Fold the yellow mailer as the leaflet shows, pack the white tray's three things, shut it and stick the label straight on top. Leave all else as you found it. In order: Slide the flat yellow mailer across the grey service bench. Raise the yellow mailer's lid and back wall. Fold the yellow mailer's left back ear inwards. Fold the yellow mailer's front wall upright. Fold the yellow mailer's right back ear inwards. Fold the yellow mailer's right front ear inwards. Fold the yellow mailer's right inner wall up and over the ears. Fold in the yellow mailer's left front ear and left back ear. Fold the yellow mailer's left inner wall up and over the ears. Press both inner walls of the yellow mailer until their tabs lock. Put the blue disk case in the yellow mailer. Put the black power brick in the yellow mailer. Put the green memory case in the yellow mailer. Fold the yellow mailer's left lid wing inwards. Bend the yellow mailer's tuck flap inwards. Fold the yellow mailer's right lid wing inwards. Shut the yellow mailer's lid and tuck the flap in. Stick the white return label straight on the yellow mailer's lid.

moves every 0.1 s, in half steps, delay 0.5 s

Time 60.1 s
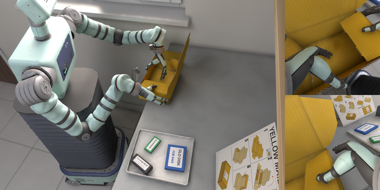C549 R500720438566560545549510414080t516496603i518589604m504590605e411730399 L495727480438573471422446531081t514507603i518411604m504410606e447708540

R501492514462480500500t494499499
R499496507476488500500 Lt499499500
R500500500t495498499
Rt496498499
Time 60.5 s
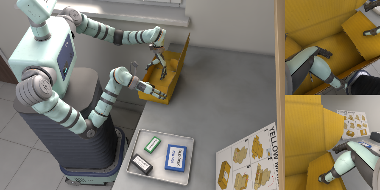C549 R500718441565571527556479420080t512497603i518589604m504590605e417727397 L495728480438573471422446531081t514507603i518411604m504410605e447708540

Lm494490498
Rt497498500 Lt498499500
hold
Rt498498500
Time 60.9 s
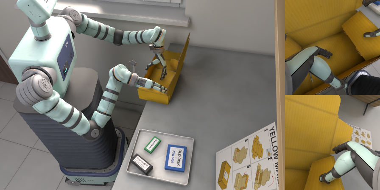C549 R500716443563575519564463433079t511498603i518589604m504590605e421725394 L495728480438573471422446531081t514507602i518411604m504410605e447708540

hold
Rt498498499 Lm495490499
hold
Rt499498499 Lt500499500
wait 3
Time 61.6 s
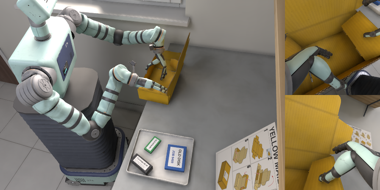C549 R500716443563576519564463433079t512498604i518589604m504590605e421725394 L495728480438573471422446531081t513507602i518411604m503410605e447708540

Rt499498500
hold
Rt499498500
hold
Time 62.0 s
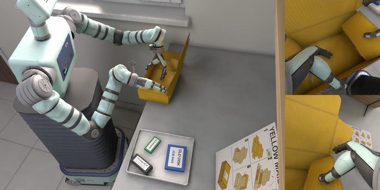C549 R500716443563576519564463433079t513497603i518589604m504590605e421725394 L495727480438573471422446531081t513507602i518411604m503410605e447708540

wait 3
Lm495490498
hold
hold
R502504510489482506500
R503508517481466512500
R504508520479460514500e531474458
R502510521478458515500e535470459
R501516517475464524500e532474480 Lt500499501
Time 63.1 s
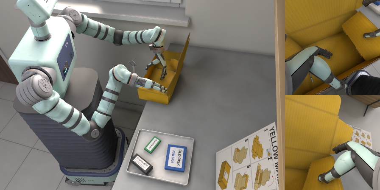C549 R500716443563576519564463433080t514497604i518589604m504590605e421725394 L495727480438573471422446531081t513507602i518411604m503410605e447708540

R500520511474474531500e528480505
R502526507473484538500t497497499e524486527
R500534503478492542500t496497499e520490540
R500548506490498537500e521488522 Lm495490497
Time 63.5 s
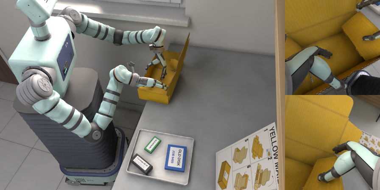C549 R500718447551583522581462456079t515498604i518589604m504590605e427720386 L495727480438573471422446531081t513507602i518411604m503410605e447708540

R502558507503502530500e514490505
R503548506506504520500e504496501
R502534507507502510500t495498500 Lm494490498
R503526508506500503500
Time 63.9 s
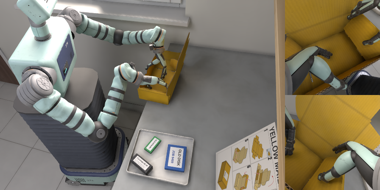C549 R499723449526596512595478476078t515498604i518589604m504590605e432717391 L495727480438573471422446531081t513509603i518411604m503410605e447708540

R505520507506500500500t495499500 Lm494490499
R503518506 Lt500498500
Lm495492499
Rm501499502
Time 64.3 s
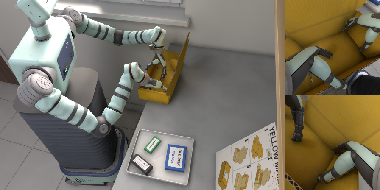C549 R499734451506599513597497475080t515496603i518589604m504590605e433716393 L495728480438573471422446531081t513508603i518411604m504410604e447708540

hold
Rt499500500m502498502 Lm495492499
Rt500501500m502498502 Lm495493499
Rt501500500 Lm496493499
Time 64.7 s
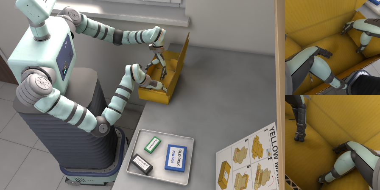C549 R499735452507598516597498475080t511495603i518589604m503591604e433716393 L495727480438573471422446531081t513507603i518411604m503409605e447708540

hold
hold
Rt501500500m502497502 Lm496494499
Lm496494500
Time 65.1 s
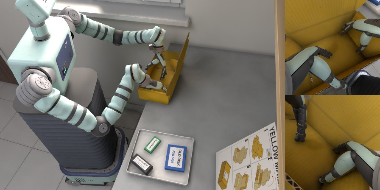C549 R499735452507599516597497475080t512495603i518589604m503591605e433716393 L495727480439573471421447531081t513507603i518411604m503409605e447708540

Rt502500500 Lt501499500
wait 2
Rm502497502 Lm496494499
Rt502500500 Lm496495499
Rt503500501
hold
Rm502497502
Lm497495500
Rt501501500
Lm497496500
Rm502497501
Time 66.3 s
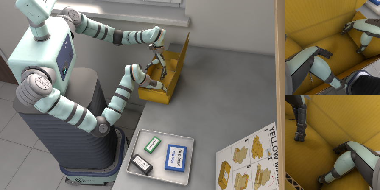C549 R499735452508599515597496475080t513494603i518589604m503590605e433716393 L495727480439573471421447531081t513507602i518411604m503409605e447708540

hold
Rt500501500 L499512499502500507500
Rt499501500
R501516499 L496510496
R498510490m502496502 L492506488m497496500
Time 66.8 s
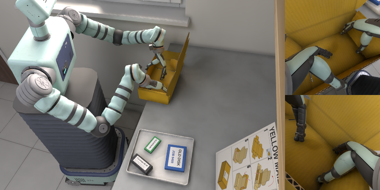C549 R499735452508599515597496474080t515494603i518589604m503590605e433716393 L495727480439573471421447531081t513507602i518411604m503409605e447708540

R495506479t498501500 L489502474
R489504462502496504500 L483502457500498506500m498497501e502506477
R484504450t496500500 L478504447m499497500e500510470
R481506444503498503500t496500500 L477504446m500497500e502508472
R482506445503498503500 L477504446502498504500e502508472
R484506447500498503500t496500500m498494501 L478504447m501496500
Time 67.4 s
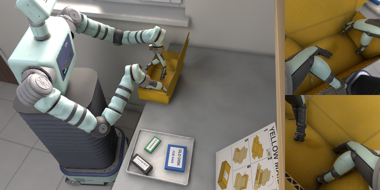C549 R499735451507599516597497475080t516494603i518589604m506590605e432717391 L495727479438573471422446531081t513507602i518411604m501410605e448708539

R482506448500498503500m497494501 L481504450
R484506450t496500500m497493501e480496454 L481504453499498504500m501496499
R487506458t495500499m497493501 L483504460
R492506476500500503500m496493501 L489504476m501497499
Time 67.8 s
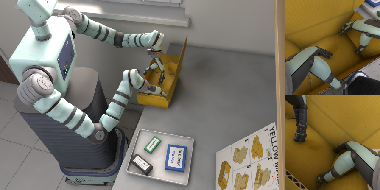C549 R496735441507598517597497477080t515495604i518589604m507591606e428718381 L491727469438573470422445529081t513507602i518411604m501410606e448709534

hold
Rm496493501 Lt499499500
Rm496493501
Rm496492501 L497502497
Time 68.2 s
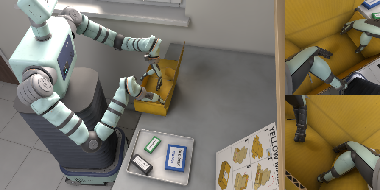C549 R493735431507598517598497478080t515495604i518589604m507591605e424718372 L487727459438572469422444528081t514507602i518411604m503410605e449710529

Rt498500500
Lm499498500
Rm498495501
Rt499499500 Lt498499500
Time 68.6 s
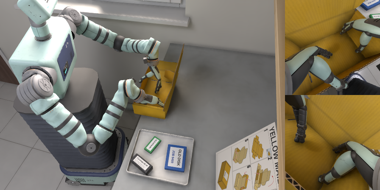C549 R493735430506598516598497479080t512495603i518589604m505591605e423718372 L487727457438572469422444528081t514507602i518411604m504410605e449710528

Rm499496501 Lm498499500
hold
Rt499500500m499497502
Lm498500500
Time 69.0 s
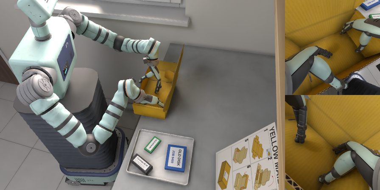C549 R492735430507598516598497479080t512495603i518589604m502588605e423718372 L487727457438572469422444528081t513507602i518411604m504409605e449710528

Rt500499500m500498502
Rt500499500 Lm498500501
hold
Rm500499501 Lm498501501
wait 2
Rm500500501
Lm497501500
hold
Rm500501501 Lm498501500
Lt500499500m498501500
Rm500501500
R500514500m500502500
R500520500 L499500501
L492490512500500500500m499499500
R500520500 L490482526499498499500m500499500
Rm500502501 L505488556497496497500m502499500e486504539
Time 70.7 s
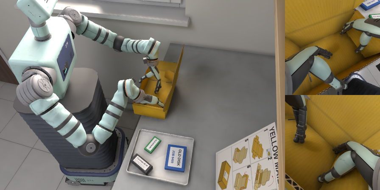C549 R492735429507598516598497478080t514496604i518589604m503588606e423718372 L486727457438572469422444528081t513507602i518411604m503411605e449710528

Rm500503501 L523502581496496496500t500502501e476510546
L532510592496496496500t500503501e474508549
Rm500504501 L535512595497496494500t500503501e475506548
L533510594497496492500e473506543
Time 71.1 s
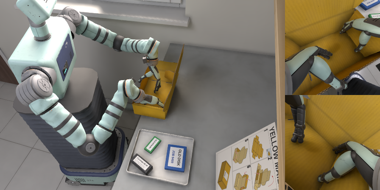C549 R492735429507598516598497478080t514496604i518589604m503588605e423718372 L485726459438572469422445528081t513507602i518411604m501411605e448710531

L532510589495496490500e473506538
Rm500505501 L525506561491498483500e471516520
L517502529488500475500e465528500
L512496508486502471500
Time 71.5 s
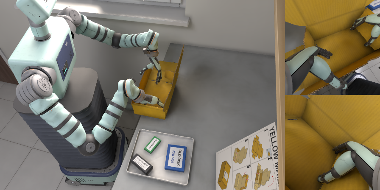C549 R492735429507598516598497478080t514495604i518589604m503588605e423718372 L490727476442573464419448527081t513509603i518411604m503410605e443712542

L508494497485502469500
Rm501506500 L508496491485502469500
L512494490483502471500
L532496480489502479500
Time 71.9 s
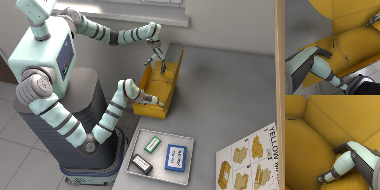C549 R492735430507599516597496478080t513495604i518589604m503588605e423718372 L496729493451577459413459528081t513511603i518411604m504410605e436716546

L553498470495502490500e528498458
R501520499 L552498453
L537500439
L510498433
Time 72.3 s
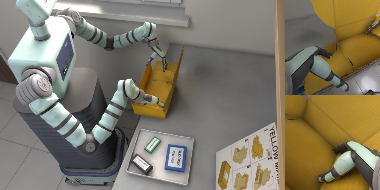C549 R492735430507598516597496478080t513496604i518589604m503589605e423718372 L499728492469581450407484533081t513511603i518411604m503410605e428722542

Rm499501500 L487498431t500499500
Rm499500500 L471498435499498499500
L459498438
Rm499499501 L456498448i502500500
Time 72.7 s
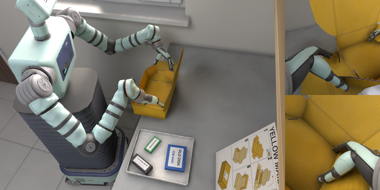C549 R492735430506599516598497478080t513495603i518589604m504593605e423718372 L509728484473580447407492535081t513511603i518411604m503410605e435720533

L459498459e485510502
Rm499498502 L483500471t502501500e499500507
L512500484t502501500
Rm498497502 L526498489t502501500
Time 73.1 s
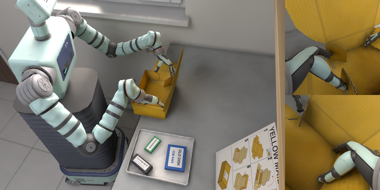C549 R493735430506599516598498478080t513495603i518589604m504592604e423718372 L505727470474581447406493534081t511510603i517411604m503410605e433723527

Rm498496502 L526498489
L515498492
Rm498495502 L506498497i499500500
Lt500501499
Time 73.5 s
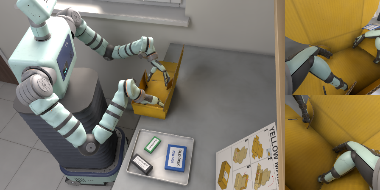C549 R492735430506598516598498478080t513495603i518589604m504593605e423718372 L500727462474581447406493534081t512510603i518412604m503410605e433723527

Rm498495502
Rm498494502
Lt502500499m500498499
Rm498493502 Lt502499500
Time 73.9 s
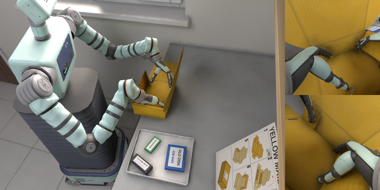C549 R493735430506598516598497479080t513495603i518589604m504592605e423718372 L504727461474580446406493534081t514510603i518411604m503411606e435722525

Lt502498500m500497499
Rm498492502 Lt502497501
Lt501497501
Lt499496501
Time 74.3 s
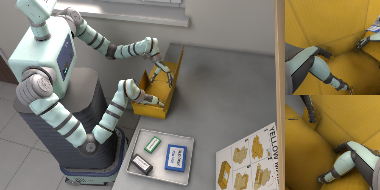C549 R493735430506598516598497479080t513494603i518589604m504592605e423718372 L504727461474580446406493534081t514510602i518411604m503412605e435722525

Rm498491502 Lm500496499
Lt498497501
Lt498499500
Rm497490502 Lt499501500m500495500
Lt499501499
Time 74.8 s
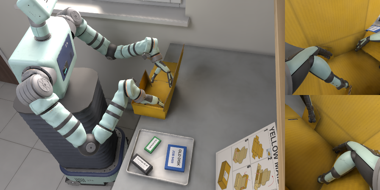C549 R493735430507598516598497479080t513494603i518589604m504592605e423718372 L504727461474580446406493534081t515506603i518411604m503412605e435722525

hold
Rm498489502 Lm500496499
hold
Lm500496498
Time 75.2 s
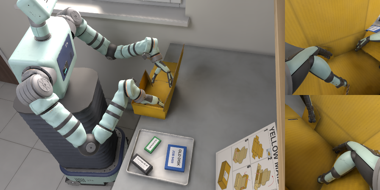C549 R493735430507598516598497479080t513494603i518589604m504591605e423718372 L504727461474580446406493534080t514504604i518411604m503411606e435722525

Rm498489502
Rm498488502
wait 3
Rm498487502
L500498503501500499500t499495503i500506501m500500499
L495498528503498497500t499491502i500511501m500507500
L491496557504498496500t500494500i500514500m500512500
Rm497487503 L488494581505498494500t500493499i500512500m500513500
L488494595508496491500t500499499i500505500m500512500e470504556
Rm497486503 L490496599511496488500t500497499i500503500m500505500e467504554
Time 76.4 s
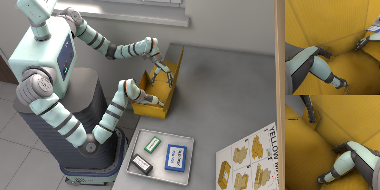C549 R493735430507598516598497479080t513493603i518589604m504591605e423718372 L504727461474581447406493534079t513503604i518413605m504411605e435722526

L492496597513494482500t500499500m499500500e462504552
L492494580509488473500t501487500i500509500m500503500e445516536
L490492561501484463500t500499500i500501500m500502500e424528511
L488494551498482458500e412534492
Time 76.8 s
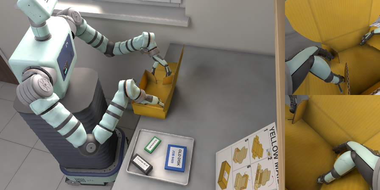C549 R493735430507598516598497479080t513493603i518589604m503591605e423718372 L502727478480584449405497531055t513494605i517428605m504425605e430723536

Rm498485502 L488498549497482456500m500501500e407532482
L486506544495482455500
L486514542493482455500
L486526539493484455500
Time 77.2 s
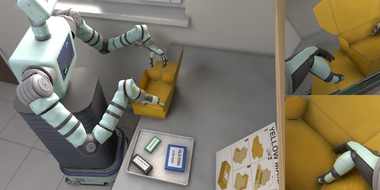C549 R493735430507598516598496479080t513493603i518589604m503591605e423718372 L500726497502588453404515523044t513487605i517433605m503429605e417727544

L487538534496484458500
L492548523496486469500
Rm498484502 L499552507496490480500
L518536495
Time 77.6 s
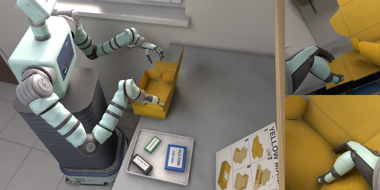C549 R493735430507598516598496479080t513493603i518589604m503591605e423717372 L499727507538580453412547509050t513492604i517430605m503429605e396733540

L536514487500498497500
Rm499484502 L540502486e539508484
L535494486e535506483
L519488491e522504485
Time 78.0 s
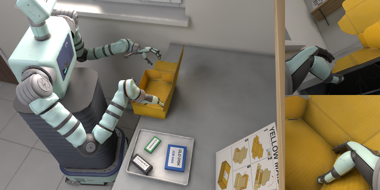C549 R493735430507598516598496479080t513493603i518589604m503591605e423717372 L498736513560566455426567500050t513492604i517430605m503429605e383733540

L507480495500500500500e509502487
L503460500496498502500e508502488
L504442501492498503500e513502495
Rm498484502 L501428493490500502500e516500504
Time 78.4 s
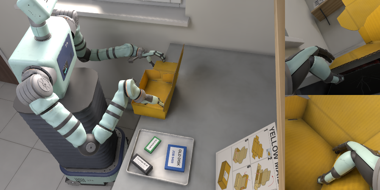C549 R493735430507598516598496479080t514493603i518589604m504590605e423718372 L506738511561565455427568499050t513492604i517430605m503429605e391734538

L499418483489500500500e521498503
L497418470486506501500e527498498
L494422459485514502500
L492430447483520503500t500498501
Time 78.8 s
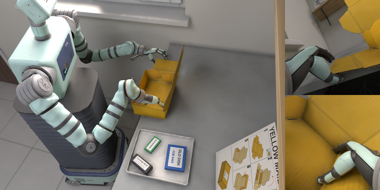C549 R493735429507598516598496479080t514493603i518589604m504590605e423718372 L507731510561565454426567496051t513493604i517430605m503429605e393734536

L492438435485526505500
L493450425486530509500
Rt498502500m498483501 L491462421489528515500
L492472427492524514500t502498500e548492487
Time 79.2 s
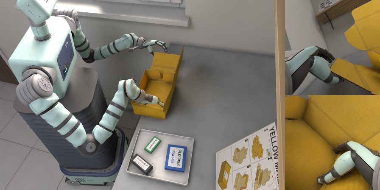C549 R493735430507598516598496479080t514493603i518589604m504590605e423718372 L506713505557560444425565493051t512493604i517430605m503429605e399734536

L495480438493518513500
Rm498484502 L497488462498510509500
hold
Rm499487503 Lt502500499
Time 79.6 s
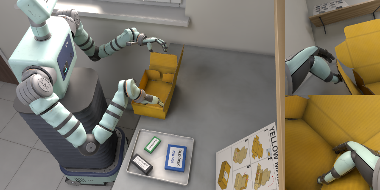C549 R493735430507599516598496479080t513493603i518589604m503590605e423718372 L504703489540557428420559502050t511492605i517430605m503429605e409731537

Lt502501499
Rm500488503
Rm500489503
Lt502502500
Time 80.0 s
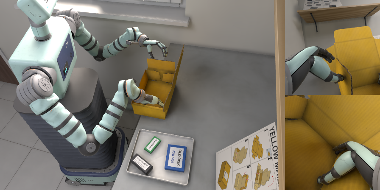C549 R493735429507598516598496479080t513493603i518589604m502587605e423718372 L503700480530558424416554508048t512491605i517430605m503429605e415730535

Rm500490502
Lt501502501
Rm500491502
Rm500492502
hold
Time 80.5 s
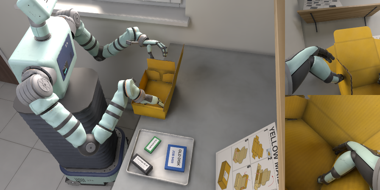C549 R493735429508598515597495478080t514493603i518589604m503587606e423718372 L503700480530557424416554508049t514491604i517430605m503429605e414730535

Rm500493502 Lt500501500
hold
Rm500494502
hold
Rm500495502 Lt499501500
Rt497501500
Rm500496502
hold
Rt497501500m500497502
hold
Lt500501499
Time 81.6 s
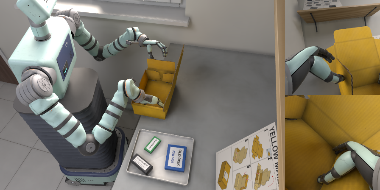C549 R493735429508598516597496478080t514494603i518589604m503587605e423718372 L503700480530557424416554508050t513492605i517430605m503429605e415730535

Rt497501500m501498502
hold
Lt501502500i500498500m500499500
Rm501499501 L504498484506510503500t501508500i500493500m500493500
R499518499 L506498467516522506500t501515500i500488500m500488500
L505502456522526509500t502519498i500485499m500484500
